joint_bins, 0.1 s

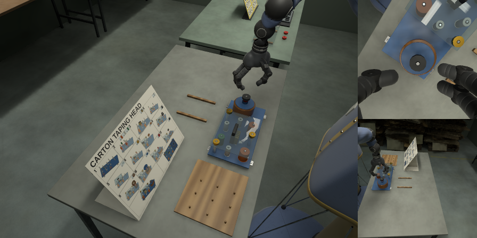R joints 124 42 -115 137 -71 16 138, 530 -180 189, 0 1 -100, 71 70 0, 60, tips 0 -41 166, 15 40 170, -15 43 172. Torso joints 647. Base. Camera 284 740 903, 39 -57 -73, -82 -57 0

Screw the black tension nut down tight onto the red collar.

131 129 130 128 126 132 128 164 128 121 128 128 135 128 128 135 128 128 128 128 128
